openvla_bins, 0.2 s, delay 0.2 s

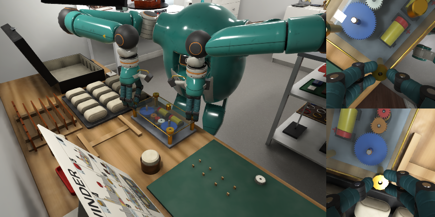R -107 -22 765, 1 82 57, -43 51 -74, 14, tips 0 -19 145, 12 12 146, -12 13 146. L 99 19 700, 2 82 58, 21 -57 80, 14, tips 0 17 145, 12 -13 146, -12 -15 147. Base. Camera 1291, -1 -82 -57

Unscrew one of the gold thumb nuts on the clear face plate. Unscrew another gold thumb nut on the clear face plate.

128 128 128 127 55 78 0 128 131 126 128 126 127 128 126 127 128 128 128 127 54 76 0 128 128 128 128 128 128 128 128 128 128 128 128
